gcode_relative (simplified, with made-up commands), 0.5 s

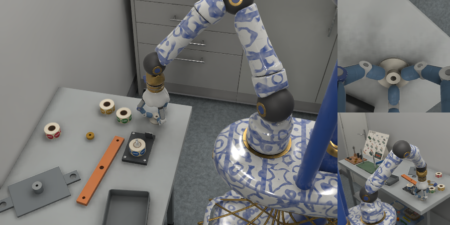R 450 -51 8, 0 0 -100, -100 -10 0, 27, tips 0 -22 132, 18 10 131, -18 10 131. Base. Camera 171 975 1152, 15 -67 -73, -98 -21 -1

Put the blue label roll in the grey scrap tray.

G91 G1 X2.3 Y18.0 Z64.3 A-0.2 B0.0 C-3.9 S63.5
M100 (thumb) 0.0 -11.2 8.9
M100 (index) 11.7 6.8 9.9
M100 (middle) -11.6 6.8 9.9
